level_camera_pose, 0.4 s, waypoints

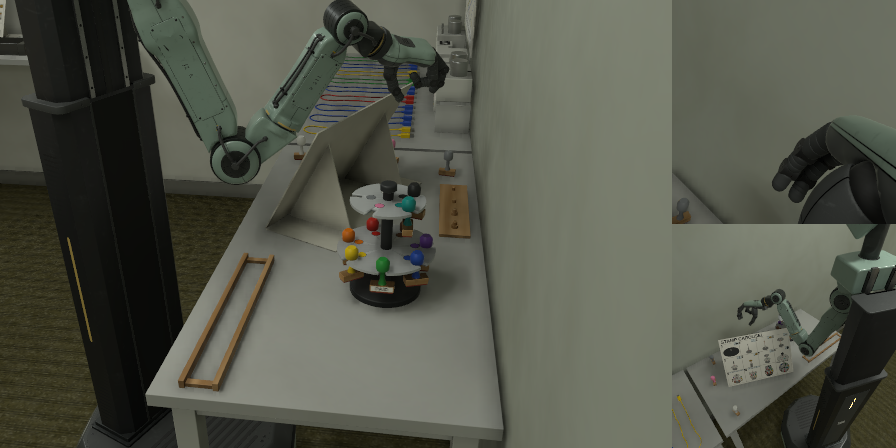R 171 420 1402, 19 91 38, 94 -28 20, 54, tips 19 19 149, 31 92 150, 8 93 150, -13 48 79. Base. Camera 728, 0 47 88, 100 0 0
R543605600519591538594472520054t500500500i500500500m500500500r500500500 B500500500

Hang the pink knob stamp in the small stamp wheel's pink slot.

R545605642513594531591477533054
